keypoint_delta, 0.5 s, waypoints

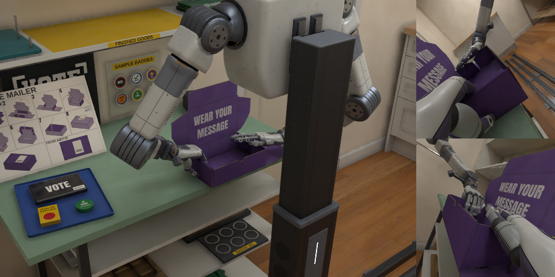R 161 930 1593, -59 73 -34, -77 -63 -3, 30, tips 55 104 74, 27 144 97, 4 153 102, -18 145 97, -40 122 87. L -30 921 1481, 27 95 19, -78 32 -54, 3, tips 17 -39 122, 21 -58 124, 4 -58 124, -12 -58 121, -28 -62 110. Base. Camera 1766, 0 47 88, 100 0 0

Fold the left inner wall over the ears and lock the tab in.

R500506501507502493499497495t500500500i500500499m500500500r500500500l498501497 L478511485548478534538472528t503471486i499514494m501505498r500504499l501505500 B500500500
